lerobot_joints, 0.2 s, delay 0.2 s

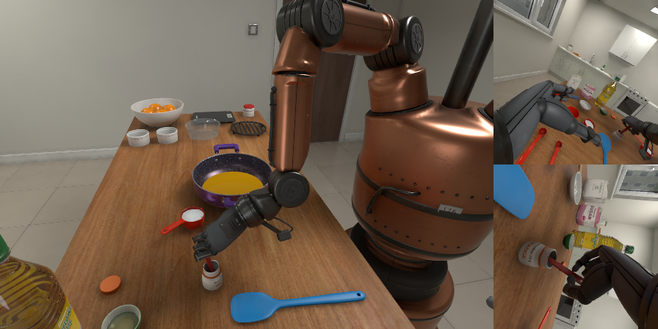R joints 15 69 -3 91 34 -55 -80, 579 -353 86, 8 -70 -71, 100 3 8, 4, tips 14 26 91, 16 48 92, 5 37 56, -8 35 50. L joints 22 68 4 86 93 57 -81, 576 72 210, -5 -98 -18, -100 5 0, 81, tips 13 10 103, 18 -89 104, 3 -89 105, -11 -90 102. Torso joints 211. Camera 853 -67 501, -73 -48 -49, -56 83 2
{"right_j1.pos": 14.8, "right_j2.pos": 69.1, "right_j3.pos": -3.3, "right_j4.pos": 91.4, "right_j5.pos": 34.2, "right_j6.pos": -54.6, "right_j7.pos": -79.9, "right_grip.pos": 5, "right_thumb_x.pos": 14.3, "right_thumb_y.pos": 25.7, "right_thumb_z.pos": 90.5, "right_index_x.pos": 15.7, "right_index_y.pos": 47.8, "right_index_z.pos": 92.0, "right_middle_x.pos": 5.4, "right_middle_y.pos": 36.7, "right_middle_z.pos": 56.3, "right_ring_x.pos": -8.4, "right_ring_y.pos": 34.9, "right_ring_z.pos": 49.8, "left_j1.pos": 22.2, "left_j2.pos": 68.0, "left_j3.pos": 4.4, "left_j4.pos": 86.1, "left_j5.pos": 92.8, "left_j6.pos": 56.8, "left_j7.pos": -80.6, "left_grip.pos": 100, "left_thumb_x.pos": 12.6, "left_thumb_y.pos": 10.3, "left_thumb_z.pos": 103.3, "left_index_x.pos": 17.8, "left_index_y.pos": -89.0, "left_index_z.pos": 104.3, "left_middle_x.pos": 3.3, "left_middle_y.pos": -89.5, "left_middle_z.pos": 105.3, "left_ring_x.pos": -10.6, "left_ring_y.pos": -90.1, "left_ring_z.pos": 102.1, "t1.pos": 210.7}

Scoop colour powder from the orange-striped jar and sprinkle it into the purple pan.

{"right_j1.pos": 18.8, "right_j2.pos": 64.5, "right_j3.pos": -1.3, "right_j4.pos": 93.3, "right_j5.pos": 30.2, "right_j6.pos": -47.3, "right_j7.pos": -75.7, "right_grip.pos": 0, "right_thumb_x.pos": 14.4, "right_thumb_y.pos": 28.6, "right_thumb_z.pos": 89.4, "right_index_x.pos": 16.3, "right_index_y.pos": 43.9, "right_index_z.pos": 90.0, "right_middle_x.pos": 5.4, "right_middle_y.pos": 36.7, "right_middle_z.pos": 56.2, "right_ring_x.pos": -8.4, "right_ring_y.pos": 34.9, "right_ring_z.pos": 49.7, "left_j1.pos": 22.2, "left_j2.pos": 68.0, "left_j3.pos": 4.4, "left_j4.pos": 86.1, "left_j5.pos": 92.9, "left_j6.pos": 56.8, "left_j7.pos": -80.6, "left_grip.pos": 100, "left_thumb_x.pos": 12.6, "left_thumb_y.pos": 10.3, "left_thumb_z.pos": 103.3, "left_index_x.pos": 17.8, "left_index_y.pos": -89.0, "left_index_z.pos": 104.3, "left_middle_x.pos": 3.3, "left_middle_y.pos": -89.5, "left_middle_z.pos": 105.3, "left_ring_x.pos": -10.6, "left_ring_y.pos": -90.1, "left_ring_z.pos": 102.1, "t1.pos": 210.7}
